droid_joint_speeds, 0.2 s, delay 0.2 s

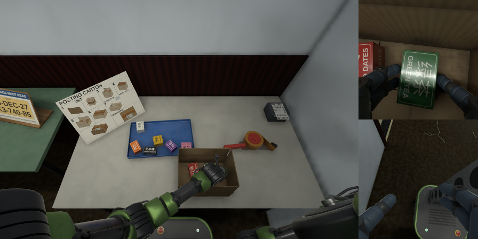R joints -106 -58 125 30 -100 -13, -37 -286 115, -59 2 -81, -19 97 15, 67, tips 0 -43 145, 12 41 146, -12 41 147. L joints -56 9 72 3 -43 138, 406 -175 36, 36 14 -92, 5 -99 -13, 54, tips 0 37 146, 12 -35 147, -12 -35 147. Torso joints 724. Base. Head 0 55. Camera 104 -3 959, 57 0 -82, 0 -100 0

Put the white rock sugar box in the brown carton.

[0.00, 0.00, 0.00, 0.00, 0.00, -0.01, 0.46, 0.000, 0.000, 0.000, 0.000, 0.000, 0.000, 0.000, 0.000, 0.000, 0.00, -0.05, 0.54, -0.02, -0.49, 0.03, 0.40, 0.000, 0.000, 0.000, 0.000, 0.000, 0.000, 0.000, 0.000, 0.000, 0.000, 0.000, 0.000, 0.00, 0.00, 0.00]
